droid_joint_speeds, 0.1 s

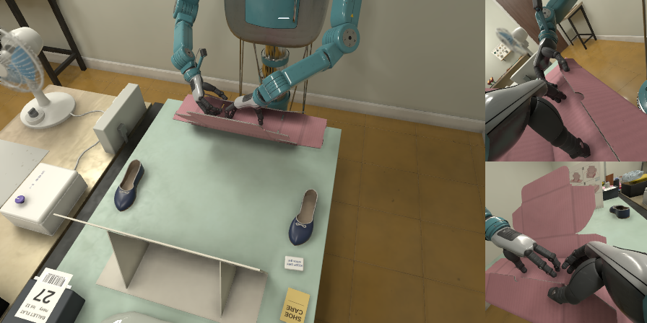R joints 5 27 -21 96 67 -38 25, 431 -110 40, -6 83 -55, 99 -2 -14, 46, tips 20 15 125, 21 76 125, 4 77 125. L joints 46 9 -54 63 70 -65 -59, 458 -8 15, -4 -2 -100, 1 100 -2, 96, tips 16 9 123, 21 -104 125, 3 -107 125. Torso joints 370. Base. Camera 1296 245 850, -60 -19 -78, -28 96 -3

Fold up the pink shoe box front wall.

[0.00, 0.00, 0.00, 0.00, 0.00, 0.00, 0.00, 0.68, -0.011, -0.001, 0.000, 0.000, 0.000, 0.000, 0.000, 0.000, 0.000, 0.00, 0.00, 0.00, 0.00, 0.00, 0.00, 0.00, 0.01, 0.000, 0.000, 0.000, 0.000, 0.000, 0.000, 0.001, 0.011, 0.001, 0.000, 0.000, 0.000, 0.00]
